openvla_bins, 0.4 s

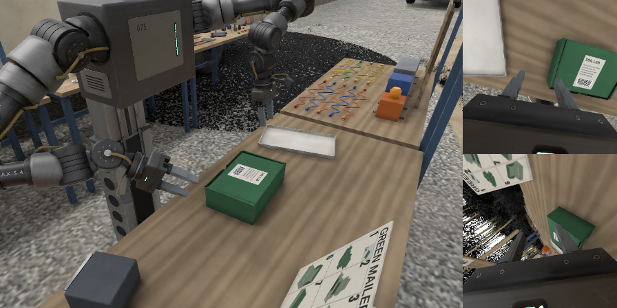R -111 83 779, 88 38 30, -47 56 68, 60. L 127 -126 1089, 13 88 46, -48 46 -75, 60. Base. Camera 1483, 2 -84 -54

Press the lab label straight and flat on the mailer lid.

128 128 128 128 128 128 139 134 121 133 129 128 128 139 128 128 128
